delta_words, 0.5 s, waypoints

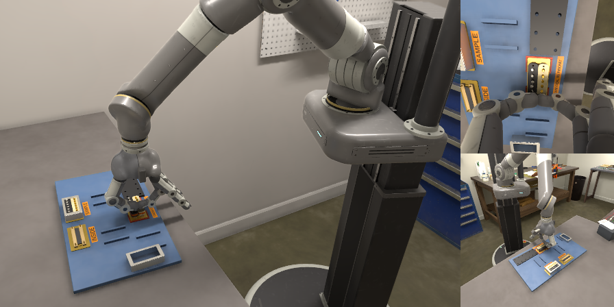R -205 653 826, -4 100 -1, 91 4 42, 0, tips 0 -10 154, 30 115 166, 0 8 155, -30 117 164. Base. Camera 1566, 2 51 86, 100 -4 0

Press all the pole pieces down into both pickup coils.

R left 2 up 9 away 6 tipright 1t500498502i500492506m500499503r500489507 B501500500
